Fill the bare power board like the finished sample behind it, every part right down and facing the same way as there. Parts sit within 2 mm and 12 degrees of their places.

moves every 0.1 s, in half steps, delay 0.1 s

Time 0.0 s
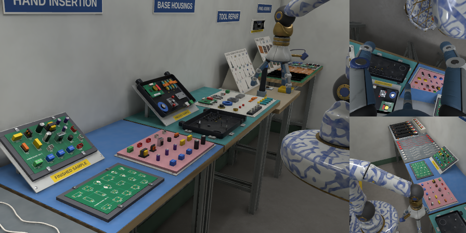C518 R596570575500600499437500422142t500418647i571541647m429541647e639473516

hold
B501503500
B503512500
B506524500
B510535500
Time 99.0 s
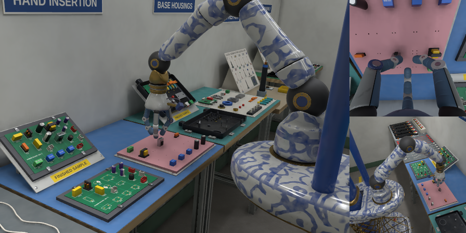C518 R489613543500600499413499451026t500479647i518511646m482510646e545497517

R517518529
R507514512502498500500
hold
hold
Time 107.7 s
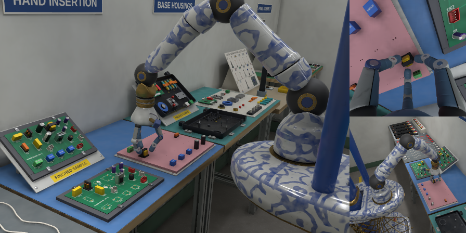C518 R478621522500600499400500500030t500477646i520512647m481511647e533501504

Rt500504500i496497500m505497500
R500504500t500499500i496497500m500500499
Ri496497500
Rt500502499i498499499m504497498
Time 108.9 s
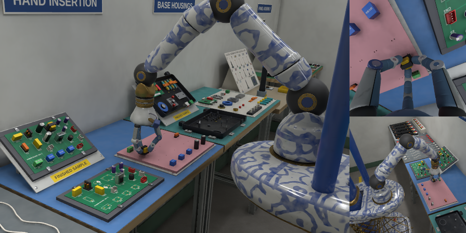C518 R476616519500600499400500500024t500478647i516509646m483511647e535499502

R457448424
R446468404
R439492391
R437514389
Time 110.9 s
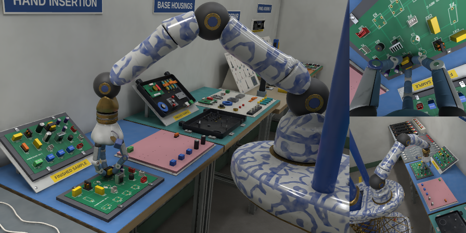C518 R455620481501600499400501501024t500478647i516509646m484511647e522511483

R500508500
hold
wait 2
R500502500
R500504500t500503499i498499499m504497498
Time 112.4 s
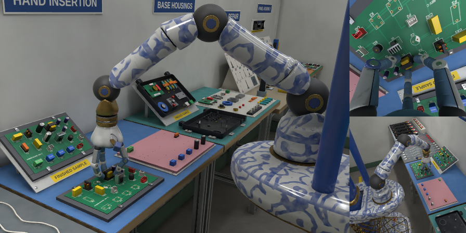C518 R455622481500600499400500502034t500475647i521512647m479513647e521512483

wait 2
R500488500
R500476502
R505462514500508500500
R507456532500520500500t500504500i497499500m502498500
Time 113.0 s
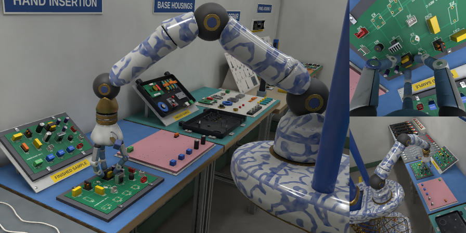C518 R455619481500600499400500502034t500475647i521512647m479513646e523509484

R515470563500538500500t500506500i495498500m504497500
R522490591500554500500t500506499
R527498617500568500500t500502500i499499500m502499500
R532500631500578498500t500504498i496497498m504498498
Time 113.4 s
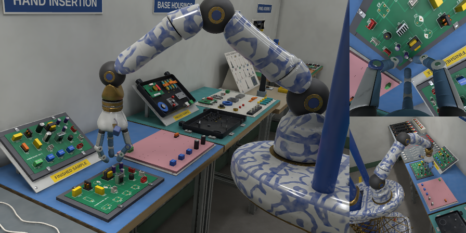C518 R458614496500600499406500533024t500480647i517510647m482510646e526506490

R532502633500578498500t500501500i499499500m502499500
R529506625500574500500t500502499i497498499m503499499
R524512601502560500500t500502499i497498499m502499499
R517520573502542500500t500500501i500500501m500500501
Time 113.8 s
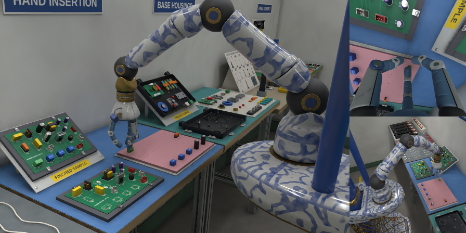C518 R464615523500600498437501578019t500482646i515509646m485509646e527507499

R510520540500524500500t500501499i498499499m502499499
R505514516500510500500i498499499m502498499
Rt500499501i501501501m499500501
hold
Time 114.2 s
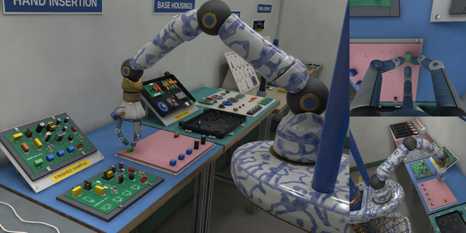C518 R466618530501600498450502587015t500484645i513507645m487508645e526509501

R500500500
hold
R500502500
R500510500
R500520500t500504500i497498500m503499500
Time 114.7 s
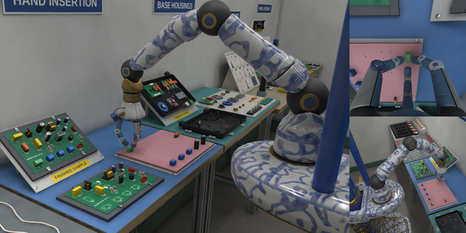C518 R466619531501600499450501587020t500482647i515509647m485509647e525510501

R500520500t500506500i495497500m505497500
R500514500t500506500
R500508500t500501500i499499500m505497500
Rt500503498i496497498m503498498
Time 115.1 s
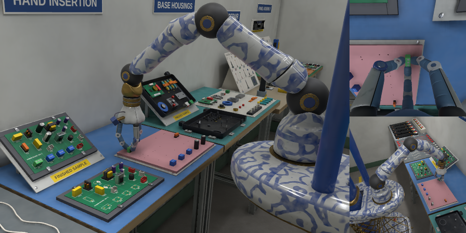C518 R466622531501600499450501587012t500486648i512508648m488507647e524511502

Rt500505497i494496496m504498497
Ri494496497
hold
hold
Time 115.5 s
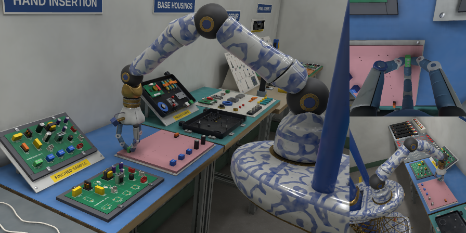C518 R466623531501600499450501587011t500487647i512508647m489506646e524512502

R500492500
R500484498
R501472488
R501462470
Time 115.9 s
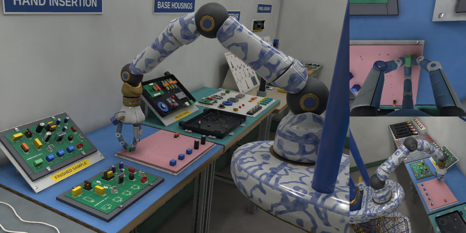C518 R466621530501600499450501587011t500487647i512508647m489506646e525510501

R497460442
R494468416i495495497
R493482392
R493494378
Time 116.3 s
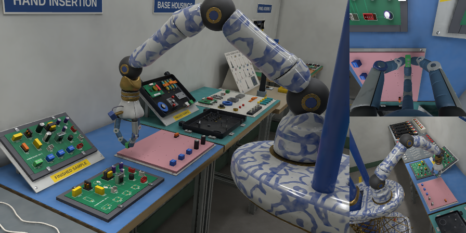C518 R465614516500600499450501587011t500487647i512508647m489506646e528504491

R492498372
R494500372
R492498372e503498430
R492498372
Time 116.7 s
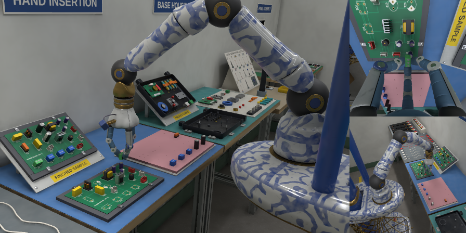C518 R464613489501600499450501587011t500487647i512508647m489506646e529502477

R492500368
R494500372i495494497m502499499
R493506378
R493514384
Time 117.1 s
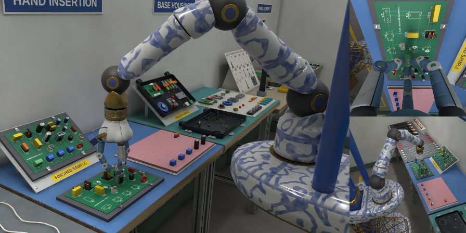C518 R463613462501600499450501587011t500487647i512507647m489506646e529504464

R496526406
R499532434
R498528464
R499518486
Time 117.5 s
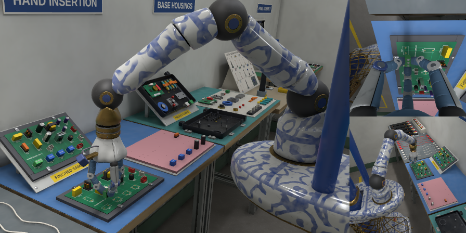C518 R463619445501600499450501587011t500487647i512507647m489507646e528510456

R500510496
hold
hold
hold
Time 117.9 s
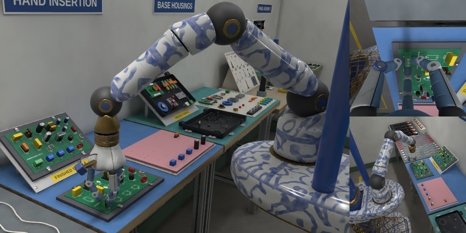C518 R463621444501600499450501587011t500487647i512507647m489507646e527510456

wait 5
R502502502500502500500
R502504502500504500500
R500508500
R500508500
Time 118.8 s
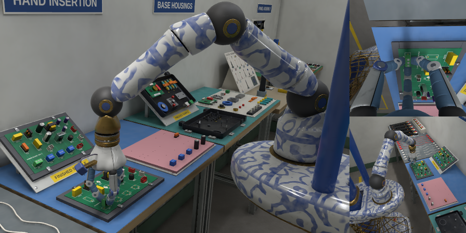C518 R463621444501600499451501587011t500487647i512507647m489507646e527511456

R500506500
hold
hold
hold
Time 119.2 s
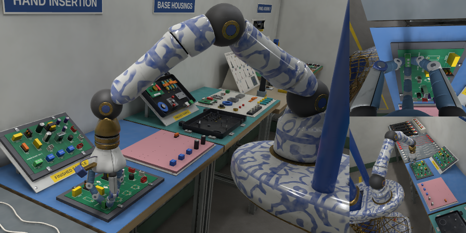C518 R463623444501600499451501587011t500487647i512507647m489507646e527511456

R500500500
R500504500t500503499i496496498m501499500
Rt500501500i499499499m501500500
Rt500499500i501500500m499500500
Rt500499500i501501500m499501500
Rt500498500i502501500m498501500
Rt500497500i502501500m498502500
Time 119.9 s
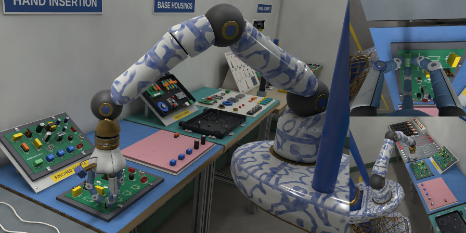C518 R463623444501600499451501587015t500484647i514509647m487507646e526511456

Ri502501500m498501500
Ri502501500
Ri501500500
Rm499500500
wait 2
R500488500
R500474502
